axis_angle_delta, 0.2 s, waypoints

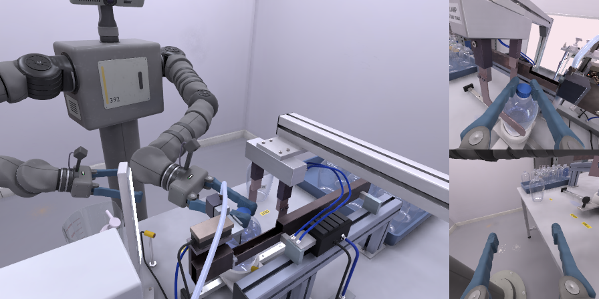R 361 -147 87, 33 89 -31, 94 -35 0, 124. L 750 -104 189, 93 32 -18, 33 -94 1, 24. Camera 1012 -470 564, -60 66 -45, 72 69 5

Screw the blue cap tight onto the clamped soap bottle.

right position: 0.0 0.0 0.0
left position: 0.0 0.0 -0.1; rotation: 0.00 0.00 -1.00 2.5; gripper: 0.0
